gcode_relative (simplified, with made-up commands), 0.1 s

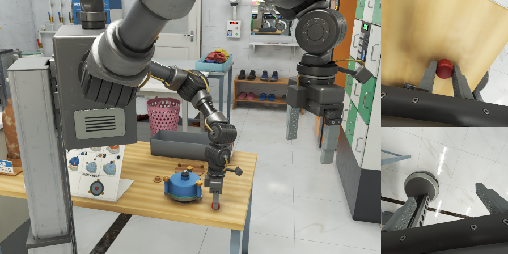R 416 -478 505, 0 0 -100, 0 -100 0, 110. L 457 132 19, 0 0 -100, -37 -93 0, 29. Base. Camera 30 -1045 765, 25 91 -33, 96 -26 1

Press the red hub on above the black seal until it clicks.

T2 G91 G1 X-0.2 Y0.0 Z11.4 A0.0 B0.0 C1.5 S0.0
